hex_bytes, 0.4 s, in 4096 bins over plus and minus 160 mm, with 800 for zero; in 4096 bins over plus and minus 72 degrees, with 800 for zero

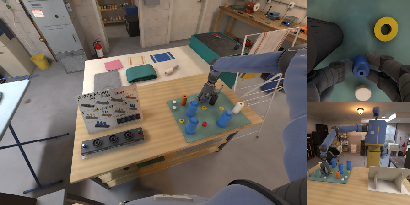R 443 846 787, 0 100 0, -92 0 -40, 21, tips 0 -21 176, 15 22 178, -15 23 178. Head -9 48. Camera 880, 0 75 67, 100 0 0

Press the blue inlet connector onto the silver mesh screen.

8008475988017FF7EFF51800800800800800800800800800800800
